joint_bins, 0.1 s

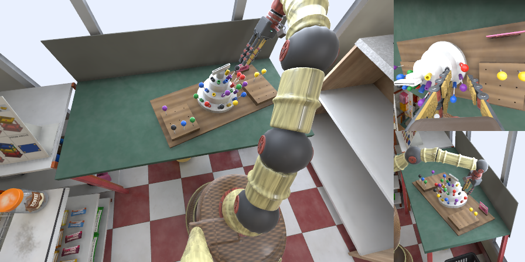R joints 19 35 12 53 18 96 -37, 686 -141 194, -15 38 -91, 26 -88 -40, 35. Torso joints 29. Camera 43 182 722, 46 -5 -88, -11 -99 0

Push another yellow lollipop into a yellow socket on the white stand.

129 127 129 129 118 120 127 67 128
